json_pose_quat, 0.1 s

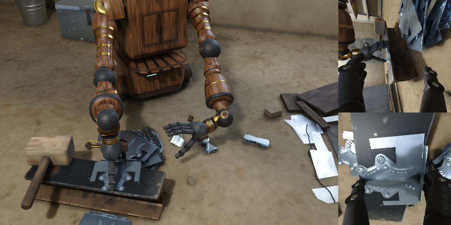R 688 -425 140, 1 0 -100, -90 44 -1, 126, tips 0 -78 144, 23 72 147, 0 72 147, -23 72 147. L 652 -167 149, -6 -96 -26, 2 26 -97, 126, tips 0 75 145, 23 -74 146, 0 -74 146, -23 -74 146. Camera 1568 -592 1004, -75 33 -57, 42 91 -2
{"right": {"position": [0.688, -0.425, 0.140], "rotation": [0.002, -0.529, 0.849, -0.003], "gripper": 0.126, "thumb": [0.000, -0.078, 0.144], "index": [0.023, 0.072, 0.147], "middle": [0.000, 0.072, 0.147], "ring": [-0.023, 0.072, 0.147]}, "left": {"position": [0.652, -0.167, 0.149], "rotation": [0.016, -0.025, -0.793, 0.608], "gripper": 0.126, "thumb": [0.000, 0.075, 0.145], "index": [0.023, -0.074, 0.146], "middle": [0.000, -0.074, 0.146], "ring": [-0.023, -0.074, 0.146]}}

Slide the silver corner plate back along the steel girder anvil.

{"right": {"position": [0.683, -0.435, 0.138], "rotation": [0.001, -0.534, 0.845, -0.001], "gripper": 0.118, "thumb": [0.000, -0.071, 0.147], "index": [0.023, 0.069, 0.148], "middle": [0.000, 0.070, 0.148], "ring": [-0.023, 0.068, 0.148]}, "left": {"rotation": [0.017, -0.025, -0.793, 0.608], "index": [0.023, -0.074, 0.147]}}
